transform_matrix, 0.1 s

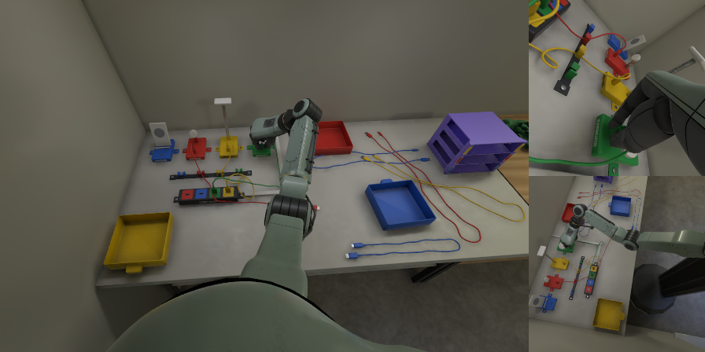R 756 -210 46, 28 0 -96, 47 87 14, 0, tips 10 41 149, 23 64 151, 9 53 80, -14 50 70. Base. Head -17 51. Camera 101 -22 721, 60 -18 -78, -29 -96 0
matrix: -0.835 0.473 0.281 0.756 0.493 0.870 -0.001 -0.210 -0.245 0.137 -0.960 0.046; gripper: 0.000; thumb: 0.010 0.041 0.149; index: 0.023 0.064 0.151; middle: 0.009 0.053 0.080; ring: -0.014 0.050 0.070
base: 0.000 0.000 0.000
head: -0.298 0.899

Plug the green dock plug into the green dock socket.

matrix: -0.831 0.486 0.273 0.756 0.504 0.864 -0.002 -0.211 -0.237 0.136 -0.962 0.037; thumb: 0.022 0.073 0.139; index: 0.027 0.038 0.140; middle: 0.009 0.054 0.076; ring: -0.014 0.051 0.069
head: -0.295 0.898
